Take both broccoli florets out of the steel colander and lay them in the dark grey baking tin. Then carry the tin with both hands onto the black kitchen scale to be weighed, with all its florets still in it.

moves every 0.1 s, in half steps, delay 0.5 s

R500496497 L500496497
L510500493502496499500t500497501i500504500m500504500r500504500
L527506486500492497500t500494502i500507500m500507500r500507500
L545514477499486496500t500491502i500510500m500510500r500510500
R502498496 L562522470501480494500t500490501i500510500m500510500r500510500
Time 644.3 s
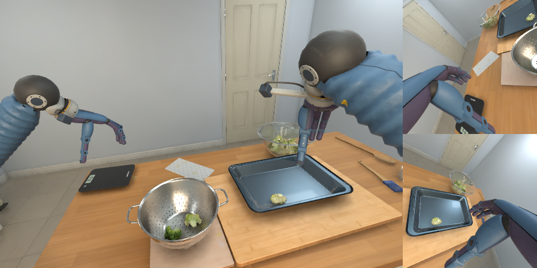C526 R560562351500600500556500583116t515473639i523611642m506611642r489611637e598569235 L413574384500600500444500417116t515527639i523389642m506389642r490388637e308596336

L576530465503476493500t500492503i500510500m500511500r500510500
L582532460501474492500t500491501i500510500m500511500r500510500
L584532459501474492500t500489500i500510500m500511500r500511500
L584532459501474492500t500492499i500511500m500510500r500511500e565514539
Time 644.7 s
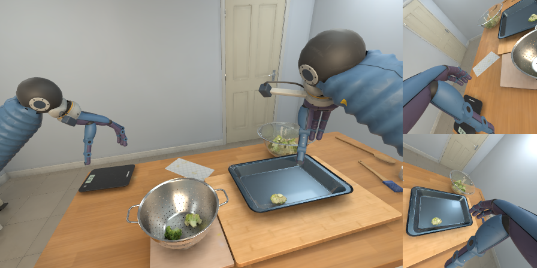C526 R560562351500600500556500583116t515473639i523611642m506611642r489611637e598569235 L417575382502600500448501415112t515522640i523395642m506395642r490394637e309596337

L587534460503474490500i500511500m500510500r500511500e570510539
L586532458503472490500t499496500i500505500m500505500r500505500e567492535
L586534458501472492500t500494498i500505500m500505500r500505500e565476532
L584530459501474492500t500492499e564458528
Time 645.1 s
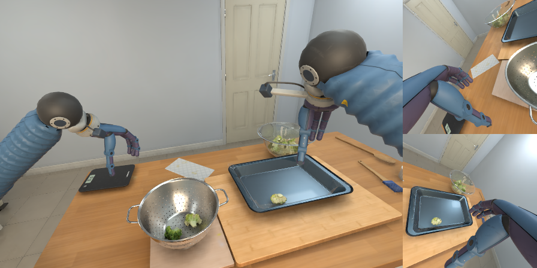C526 R560562351500600500556500583116t515473639i523611642m506611642r489611637e598569235 L434582375507600501464504407086t515509643i523409642m506409642r490408637e318599343

L584532459501474492500t500497500r500502500e560450526
L582534460501474492500t500495501e564442523
L576538465503478493500t500497501i500502500m500501500e566446519
L567544469501484494500t500493501i500504499m500502499e559454514
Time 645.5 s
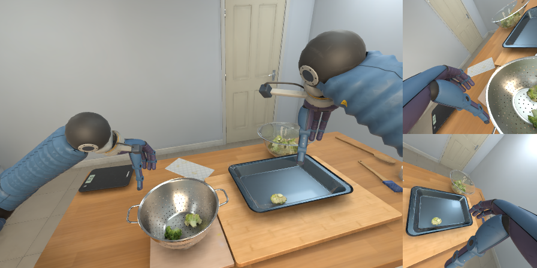C526 R560562351500600500556500583116t515473639i523611642m506611642r489611637e598569235 L452590367513599505485507401070t515504643i523420642m506420642r490419637e332599351

L555548473501490494500t500498500i500499500m501500500e546462509
L542550477500494497500i500498500m500499500e541488510
L532542482e537510510
L523534488t500501500e526518509
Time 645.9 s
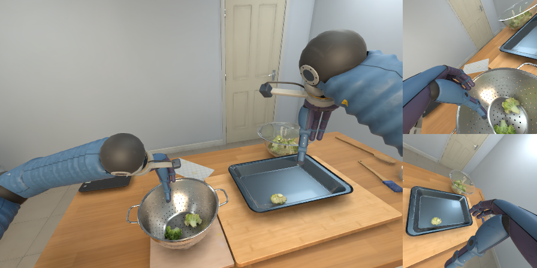C526 R560562351500600500556500583116t515473639i523611642m506611642r489611637e598569235 L471598360518598509505508400060t515497643i523423642m506422642r490422637e346588357

L513524491e516516506
hold
hold
hold
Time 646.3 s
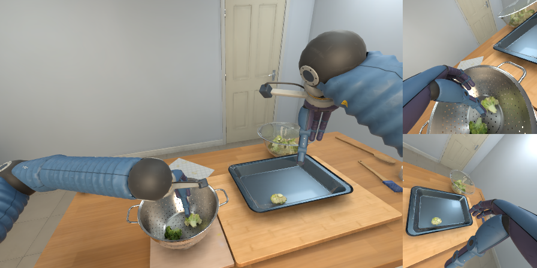C526 R560562351500600500556500583116t515473639i523611642m506611642r489611637e598569236 L482609355519598511512509401056t515494644i523423642m506423642r490422637e357580359

hold
hold
hold
L502494496
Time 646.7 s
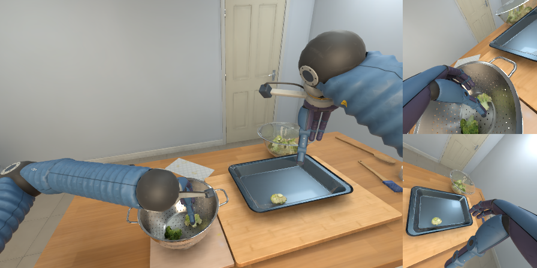C526 R560562351500600500556500583116t515473639i523611642m506611642r489612637e598569236 L484614354519598511512508401057t515495644i523423642m506422642r490422637e360582360

hold
L499494496
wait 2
L505508506t500499500i500501500m500501500r500502500
L505520514t500497501
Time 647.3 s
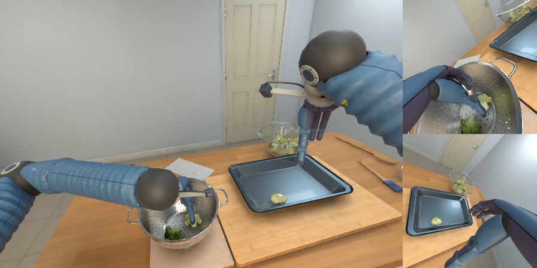C526 R560562351500600500556500583116t515473639i523611642m506611642r489612637e598569236 L484614354519598511512508401058t515495644i523423642m506422642r490422637e360582360

L504526512t500493502i500504500m500502500
L502528503t500500499i500500501m500500501
L500528497t500497500i500502500m500501500
L499528496t500503499i500499500
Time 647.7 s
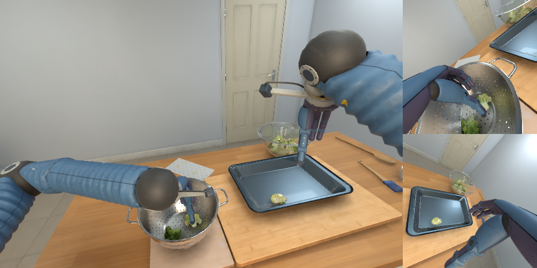C526 R560562351500600500556500583116t515473639i523611642m506611642r489612637e598569236 L484613353519598511512508401058t515495644i523423642m506422642r490422637e360582360

L500528497e498514501
L500524497e498512501
L500510497e503508500
Le503504500
